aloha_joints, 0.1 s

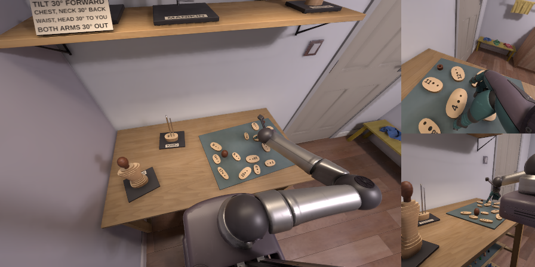R joints 91 89 72 106 38 -64 -50, 487 -370 63, 45 3 -89, 5 -100 0, 65, tips 15 -8 124, 15 101 125, 6 43 74, -10 40 66, -21 39 60. Torso joints 689. Base. Camera 14 135 809, 61 -13 -78, -21 -98 0
[1.592, 1.557, 1.249, 1.851, 0.664, -1.122, -0.868, 0.67, 0.015, -0.008, 0.124, 0.015, 0.101, 0.125, 0.006, 0.043, 0.074, -0.010, 0.040, 0.066, -0.021, 0.039, 0.060, 0.689, 0.000, 0.000, 0.000]

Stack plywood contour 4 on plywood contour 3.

[1.546, 1.593, 1.228, 1.798, 0.634, -1.116, -0.853, 0.67, 0.015, -0.008, 0.125, 0.015, 0.101, 0.126, 0.006, 0.044, 0.073, -0.010, 0.040, 0.065, -0.022, 0.039, 0.059, 0.686, 0.000, 0.000, 0.000]
